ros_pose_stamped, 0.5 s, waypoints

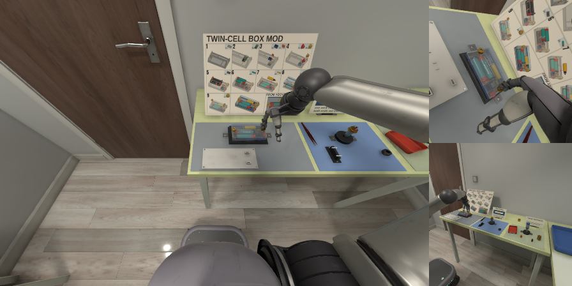R 446 -194 71, -32 -9 -94, 91 26 -33, 80, tips 13 -7 104, 20 85 105, 6 87 105, -8 34 55. Base. Camera 122 -1 457, 58 1 -82, 1 -100 0
pose: {position: {x: 0.4464, y: -0.1943, z: 0.0710}, orientation: {x: -0.595, y: -0.786, z: 0.132, w: 0.102}}
gripper: {position: 0.0804}
thumb: {thumb_x: 0.0129, thumb_y: -0.0070, thumb_z: 0.1043}
index: {index_x: 0.0197, index_y: 0.0852, index_z: 0.1054}
middle: {middle_x: 0.0055, middle_y: 0.0869, middle_z: 0.1049}
ring: {ring_x: -0.0082, ring_y: 0.0340, ring_z: 0.0552}
base: {forward: 0.0000, left: 0.0000, turn_left: 0.000}

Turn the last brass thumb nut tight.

pose: {position: {x: 0.4628, y: -0.1506, z: 0.0667}, orientation: {x: -0.947, y: -0.270, z: 0.047, w: 0.167}}
thumb: {thumb_x: 0.0130, thumb_y: -0.0071, thumb_z: 0.1049}
middle: {middle_x: 0.0053, middle_y: 0.0858, middle_z: 0.1069}
ring: {ring_x: -0.0082, ring_y: 0.0334, ring_z: 0.0548}
